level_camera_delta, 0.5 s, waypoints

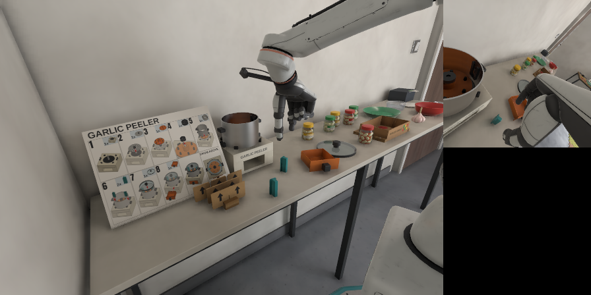R 204 282 709, -1 100 2, 65 -1 76, 47, tips 22 18 177, 22 110 178, 9 62 105, -14 57 94, -30 56 85. Base. Camera 463, -4 42 91, 100 8 0

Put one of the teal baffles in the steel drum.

R518562477498544499496t500505500i500501500m500500501r500500501l500500501 B500500500
